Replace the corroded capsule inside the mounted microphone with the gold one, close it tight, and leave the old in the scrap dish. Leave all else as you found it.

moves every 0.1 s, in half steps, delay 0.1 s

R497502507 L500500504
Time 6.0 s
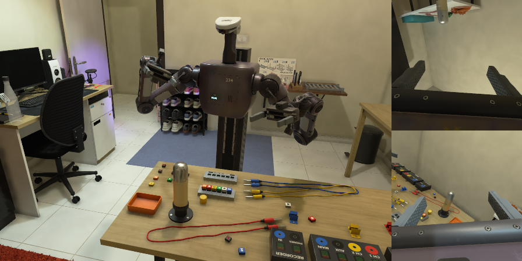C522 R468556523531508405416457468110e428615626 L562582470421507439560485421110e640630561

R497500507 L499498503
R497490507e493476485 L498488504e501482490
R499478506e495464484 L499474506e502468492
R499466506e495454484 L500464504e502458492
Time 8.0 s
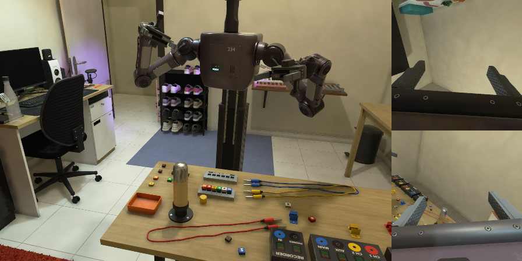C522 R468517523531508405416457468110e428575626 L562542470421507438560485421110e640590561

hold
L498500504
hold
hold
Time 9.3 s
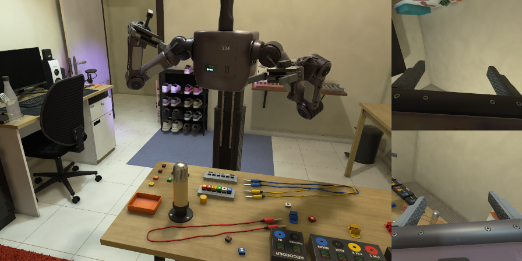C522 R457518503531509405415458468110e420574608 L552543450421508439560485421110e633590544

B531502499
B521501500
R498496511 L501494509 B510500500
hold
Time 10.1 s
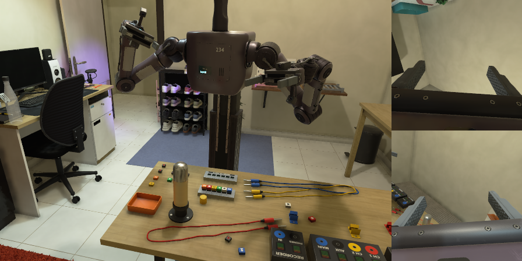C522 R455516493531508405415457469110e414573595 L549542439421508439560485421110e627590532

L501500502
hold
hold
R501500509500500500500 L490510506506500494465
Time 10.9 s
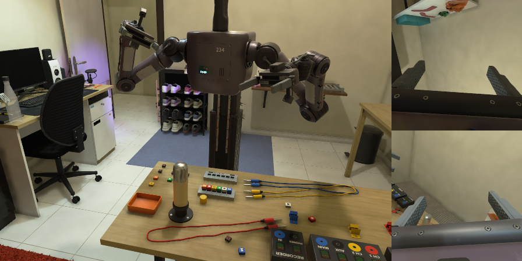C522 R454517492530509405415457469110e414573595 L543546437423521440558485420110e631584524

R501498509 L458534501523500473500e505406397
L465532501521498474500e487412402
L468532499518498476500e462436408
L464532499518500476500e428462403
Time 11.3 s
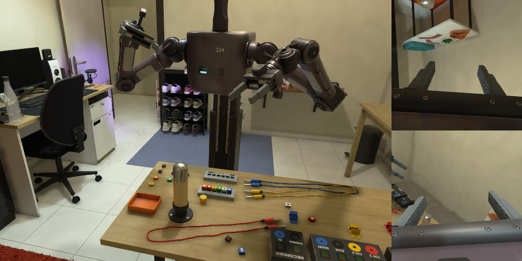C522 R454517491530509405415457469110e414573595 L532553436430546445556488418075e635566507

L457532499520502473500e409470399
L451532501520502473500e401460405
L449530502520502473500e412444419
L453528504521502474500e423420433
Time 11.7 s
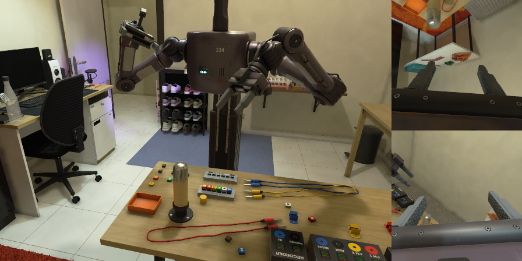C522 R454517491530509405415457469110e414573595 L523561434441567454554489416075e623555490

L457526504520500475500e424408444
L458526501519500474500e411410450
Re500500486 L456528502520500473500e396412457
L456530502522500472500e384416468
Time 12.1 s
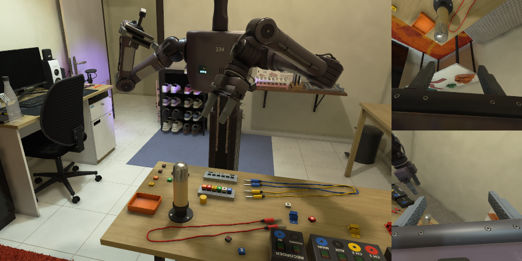C522 R454517492530509405415457469110e414573595 L511569433459585468551493415075e605531478

L458530501522500472500e372424478
L459530503522500472500e359428491
L459532507523500473500e343436504
L463532509521500474500e328450518
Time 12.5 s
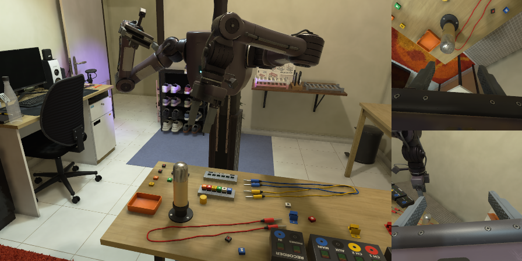C522 R454517491530509405415457469110e414573595 L501576433480597484550496414075e582514476

L468536516520504473500e320472535
L476540522519504474500e314498548
L487548528516504480500e338526547
L498552527511504488500e372548537
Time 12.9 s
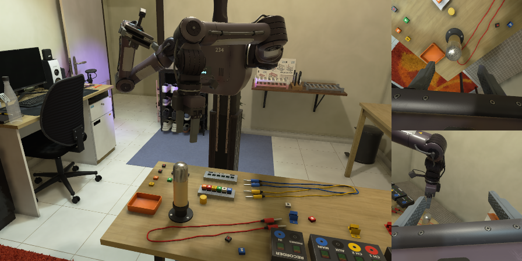C522 R454517492530509405415457469110e414573595 L494582432497600497551499414075e560507481

L511554528508502490500e409550528
L519552533506502494500e435544518
L524542534
hold
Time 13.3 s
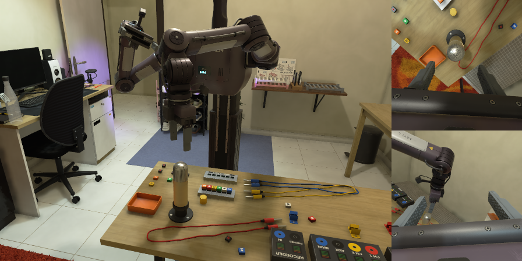C522 R454517492530509405415457469110e414573595 L490587431500600500551500414075e550508485

hold
hold
L521546532504526495491e451536513
L521572532505554497500
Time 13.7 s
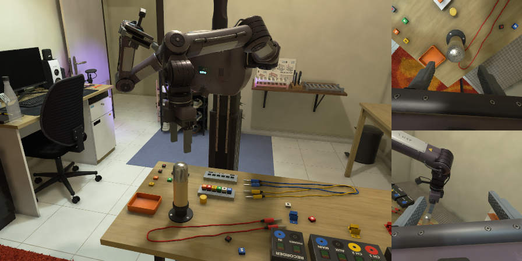C522 R454517492530509405415457469110e414573595 L491588431500600500551500414075e550509485

L522592531507574496500
L521602529507588496500e447576503
L517594527506594498500e449582502
L517580527506592498500e451576505
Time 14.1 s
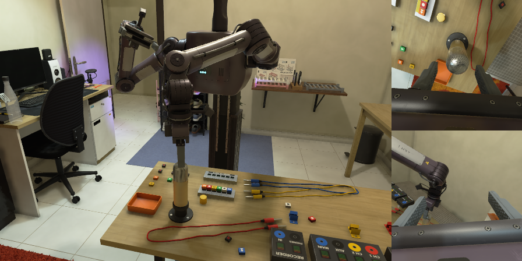C522 R454517492530509405415457469110e414573595 L491603432501600500500500400066e550512483

L519566530506578498500e450570511
L519552530505560497500e449562514
L519536530505534497500e450550515
L519524533505514497500e453546516
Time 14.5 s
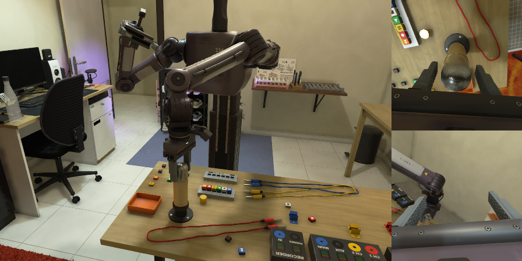C522 R454517492530509405415457469110e414573595 L491615431501600500445501416066e549519482

hold
L522520534
hold
L520520535507502496460
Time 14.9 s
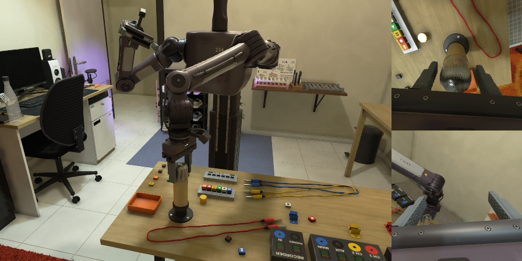C522 R454517492530509405415457469110e414573595 L490615431501600500441500419066e550519482

L520520535507502496460
L521520536504504495460
hold
L522518534507502496460
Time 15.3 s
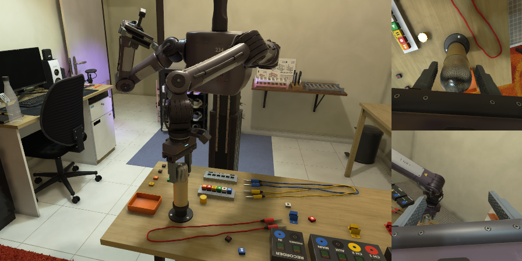C522 R454517492530509405415457469110e414573595 L490615432501600500441500419059e550519482

L521520532507502496460
L521520532507502496490
L522520534506504494490
L522520534506504494490
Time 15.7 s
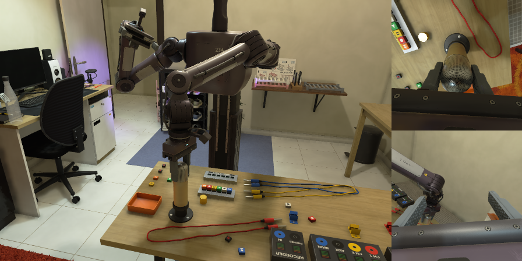C522 R454517492530509405415457469110e414573595 L490615432500600500442500419048e550519482

hold
L522520534506498494500
L521520536506476494500
L521520536506446494500
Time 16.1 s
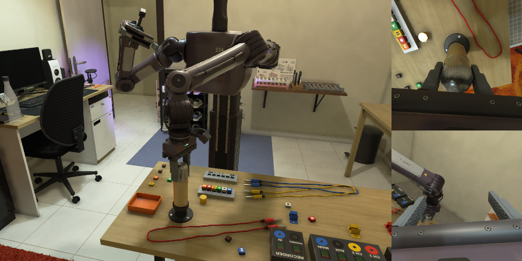C522 R454517492530509405415457469110e414573595 L490615432501600500443500418048e550519482

L522520541506418494500
L519522545505402492500
L519522545505396492500
L518522546505396492500e445546521
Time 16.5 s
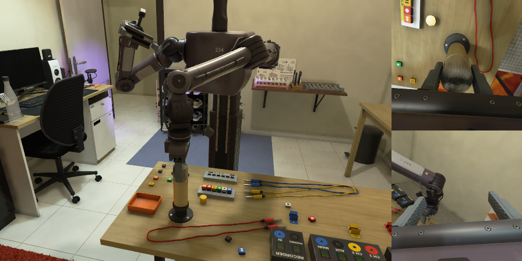C522 R454517492530509405415457469110e414573595 L490615432501600500510500401048e551525480

L519522547505396492500e448540522
L518522546505396492500e446536520
L519522547505396492500e447532525
L519522547503398491500e444536524
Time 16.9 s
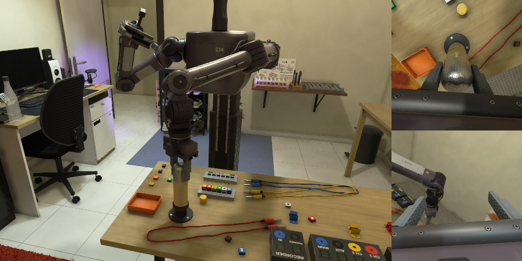C522 R454517492530509405415457469110e414573595 L490615432500600501576500435048e551525480

L519522547503396491500e445534526
L519522547503396491500e445532526
L519522547503398491500e446532523
L519522547505398490500e440530525
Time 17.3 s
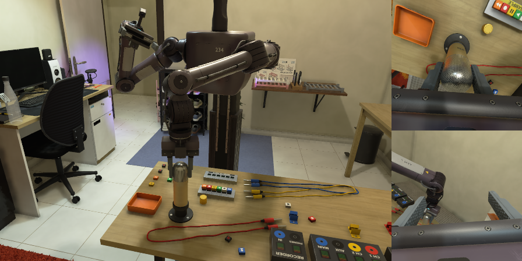C522 R454517492530509405415457469110e414573595 L490615432500600501599500517048e551526480

L519522547505398490500e440528525
L519522547505400490500e441532523
L519522547505398490500e443530522
L519522547505398490500e441530523
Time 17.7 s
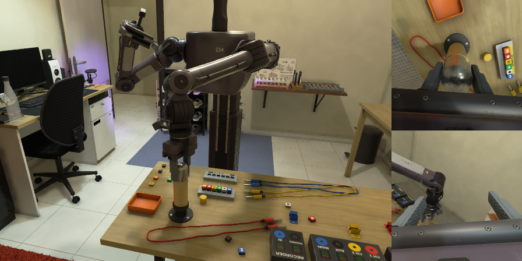C522 R454517492530509405415457469110e414573595 L490615432499600500552500586048e551526480

L519522547505400490500e441530526
L519522547505400490500e440530525
L519522547506398491500e444532524
L519522547506400491500e444530524
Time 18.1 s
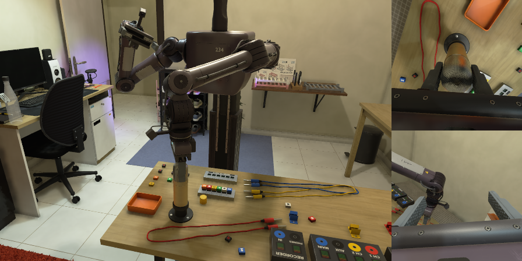C522 R454517492530509405415457469110e414573595 L490615432500600500459500591048e551526480

L519522547506418491500e441532523
L519522547506440491500e443532522
L519522547507470493500e444532524
hold
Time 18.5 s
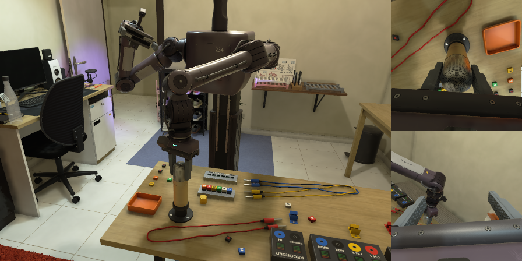C522 R454517492530509405415457469110e414573595 L490615432500600500415500552048e551525480

L519522547506508494500
hold
hold
L519522547506508494514
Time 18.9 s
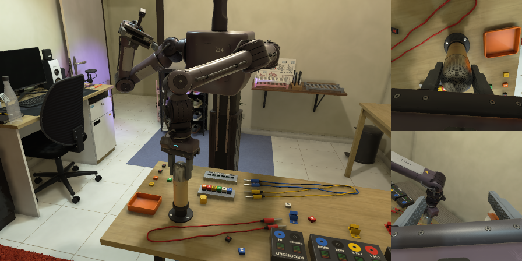C522 R454517491530509405415457469110e414573595 L490615432500600500412500548048e551525480

hold
hold
hold
hold
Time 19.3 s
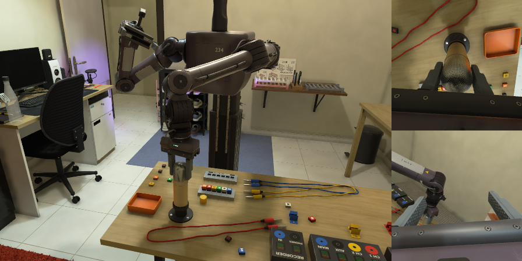C522 R454517492530509405415457469110e414573595 L491615432500600500412500547049e552525480

hold
hold
hold
L514520548507514496500
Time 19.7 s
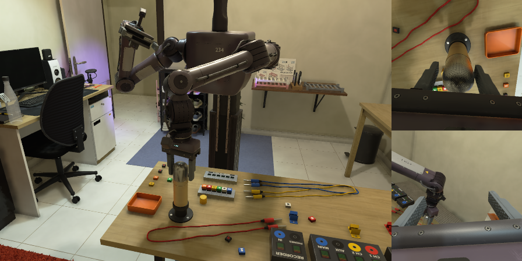C522 R454517492530509405415457469110e414573595 L491615432501600500412500547062e552525480

L516520547507538496500
L516520544507564496500
L517520541508590497500
L518520539508608497500
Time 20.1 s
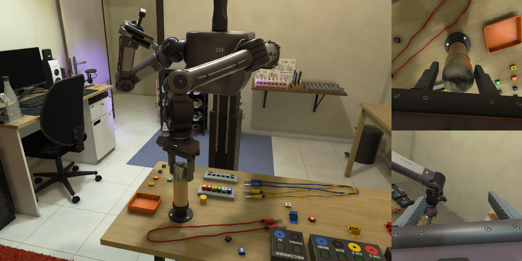C522 R454517492530509405415457469110e414573595 L491615432501600500425500566062e551524480

L517520537508616497500
L517520537508618497500
L519520537508616497500e451534517
L520518535506614498500e453546519
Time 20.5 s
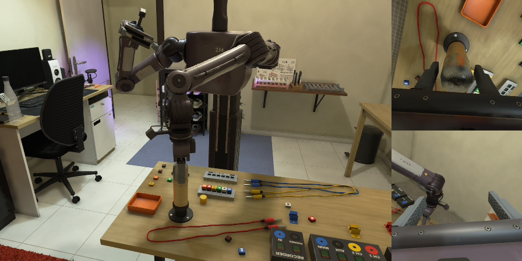C522 R454517492530509405415457469110e414573595 L491615432500600501499499600062e550519482

L522522534508614497500e451542517
L521522536508616497500e451540517
L518518536506616498500e453538519
L520520535506614498500e453542519
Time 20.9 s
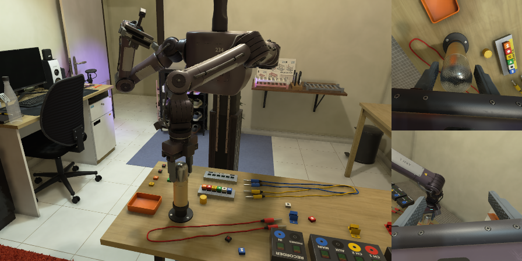C522 R454517492530509405415457469110e414573595 L491615432501600501575499566062e550520482

L520520535508614497500e450542518
L520520535508616497500e450540518
L518520536506616498500e453538519
L520520535506614498500e454540518
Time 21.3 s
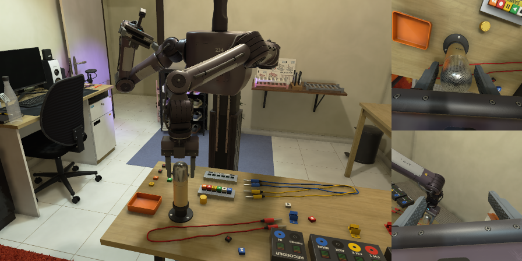C522 R454517492530509405415457469110e414573595 L491615432501600501597500476062e550519482

L522520534508616497500e451542517
L520520535508616497500e451540517
L518520536508616497500e450542518
L520520535508614497500e451542517
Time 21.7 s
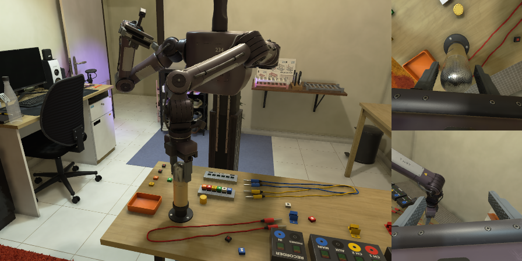C522 R454517492530509405415457469110e414573595 L491615432501600501554500416062e550519482

L518520536508616497500e451540517
L519520537508614497500e453544516
L520520535508596497500e453542516
L522522534507574496500e453536516
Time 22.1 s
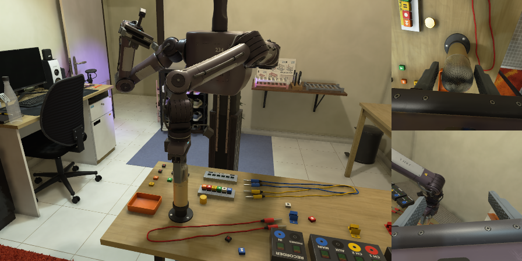C522 R454517492530509405415457469110e414573595 L490615432501600500472500404062e550520482

L520520535505544497500
hold
hold
hold
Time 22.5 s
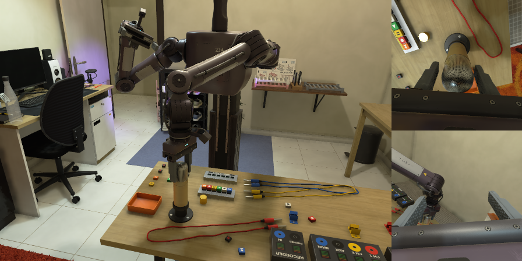C522 R454517492530509405415457469110e414573595 L491615432500600500442500419062e550519482

hold
hold
L520520535
L521520536
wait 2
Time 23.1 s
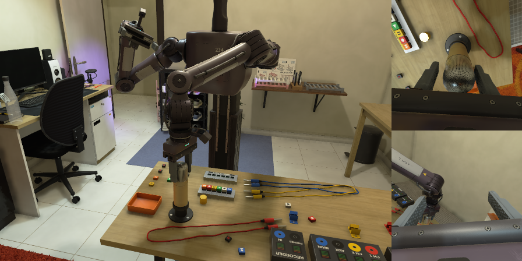C522 R454517492530509405415457469110e414573595 L491615433500600500442500419062e551519481

hold
L516516528
L516516525
L516516528
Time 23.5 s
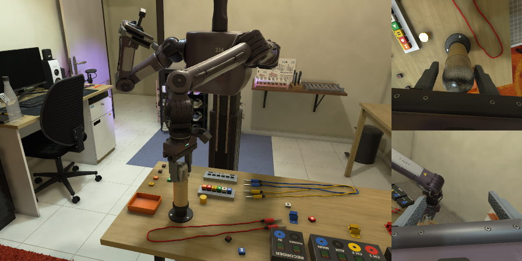C522 R454517492530509405415457469110e414573595 L491615432500600500442500419062e551519482

L518518531505504497500
hold
hold
hold
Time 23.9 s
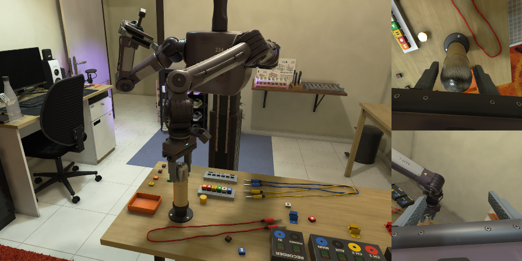C522 R454517492530509405415457469110e414573595 L490615432500600500442500419062e550519482

hold
L519520533506504494460
L521520532506504494460
L519520533507504496460
hold
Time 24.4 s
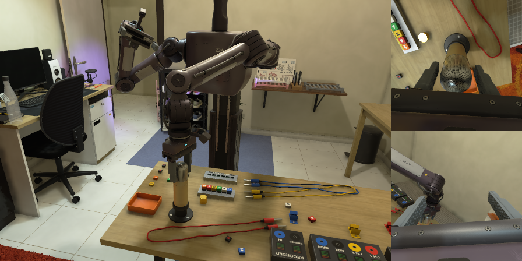C522 R454517492530509405415457469110e414573595 L490615431501600500441501419062e549519482

L520520535
L519520533505502497460
L521520532505504497490
L521520532504504495490
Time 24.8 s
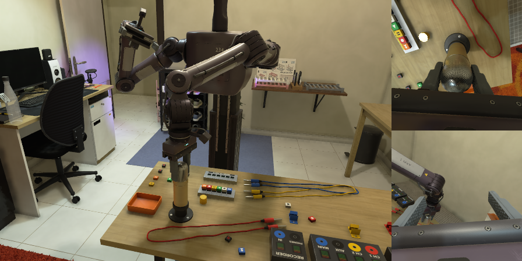C522 R454517492530509405415457469110e414573595 L491615432500600501441501419048e549519482

L521520532504502495490
hold
hold
hold
L519520533505488497500
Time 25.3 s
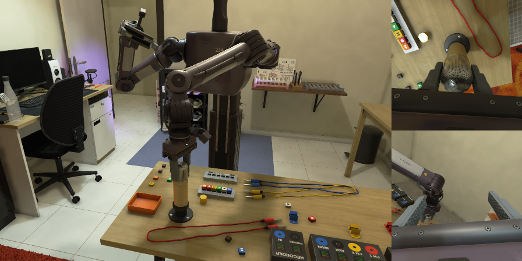C522 R454517492530509405415457469110e414573595 L491615432501600500441501419048e550519482

L518520536506460494500
L519520537506432494500
L517522541506410494500
L516522544505398492500
